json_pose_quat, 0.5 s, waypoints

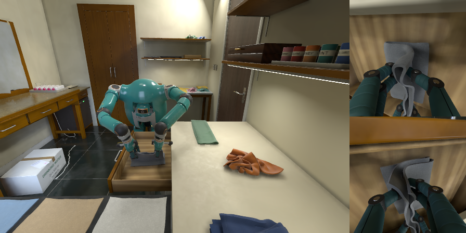R 567 15 751, -31 24 -92, -95 0 31, 0, tips 0 -8 145, 12 6 148, -12 6 148. L 562 142 754, -31 -13 -94, 95 -1 -32, 0, tips 0 3 144, 12 -15 145, -12 -11 149. Base. Camera 1428 217 1347, -93 4 -36, 4 100 1
{"right": {"position": [0.567, 0.015, 0.751], "rotation": [0.029, 0.680, -0.706, -0.195], "gripper": 0.000, "thumb": [0.000, -0.008, 0.145], "index": [0.012, 0.006, 0.148], "middle": [-0.012, 0.006, 0.148]}, "left": {"position": [0.562, 0.142, 0.754], "rotation": [0.067, -0.691, -0.702, 0.159], "gripper": 0.000, "thumb": [0.000, 0.003, 0.144], "index": [0.012, -0.015, 0.145], "middle": [-0.012, -0.011, 0.149]}, "base": [0.000, 0.000, 0.000]}

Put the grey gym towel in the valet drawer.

{"right": {"position": [0.576, 0.014, 0.737], "rotation": [0.039, 0.676, -0.706, -0.208], "thumb": [0.000, 0.020, 0.127], "index": [0.012, -0.018, 0.134], "middle": [-0.012, -0.020, 0.133]}, "left": {"position": [0.570, 0.143, 0.736], "rotation": [0.081, -0.688, -0.701, 0.168], "thumb": [0.000, -0.023, 0.127], "index": [0.012, 0.000, 0.138], "middle": [-0.012, 0.017, 0.133]}}
